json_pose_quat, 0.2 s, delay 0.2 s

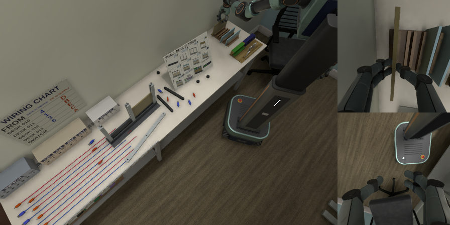R 130 -256 84, -5 4 -100, 2 100 4, 45, tips 0 -31 145, 12 30 146, -12 30 146. L 494 533 119, 2 4 -100, -51 -86 -5, 3, tips 0 11 146, 12 -9 147, -12 -9 147. Base. Camera -1028 563 1271, 42 12 -90, 28 -96 0
{"right": {"position": [0.130, -0.256, 0.084], "rotation": [0.026, -0.009, -0.999, -0.020], "gripper": 0.045, "thumb": [0.000, -0.031, 0.145], "index": [0.012, 0.030, 0.146], "middle": [-0.012, 0.030, 0.146]}, "left": {"position": [0.494, 0.533, 0.119], "rotation": [0.024, -0.965, 0.263, -0.005], "gripper": 0.003, "thumb": [0.000, 0.011, 0.146], "index": [0.012, -0.009, 0.147], "middle": [-0.012, -0.009, 0.147]}, "base": [0.000, 0.000, 0.000]}

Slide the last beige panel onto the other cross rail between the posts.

{"right": {"thumb": [0.000, -0.032, 0.145], "index": [0.012, 0.031, 0.146], "middle": [-0.012, 0.031, 0.146]}, "left": {"position": [0.494, 0.532, 0.123], "gripper": 0.000, "thumb": [0.000, -0.011, 0.134], "index": [0.012, 0.007, 0.139], "middle": [-0.012, 0.007, 0.139]}}
